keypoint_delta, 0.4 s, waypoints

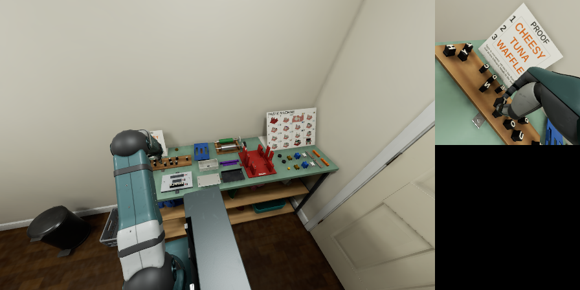R -386 728 673, 4 100 2, -38 0 92, 5, tips 16 31 124, 16 58 126, 7 44 70. Base. Head -105 41. Camera 797, 0 66 75, 100 0 0

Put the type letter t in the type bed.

R633502442497499501508500493t500503499i500497499m500500501
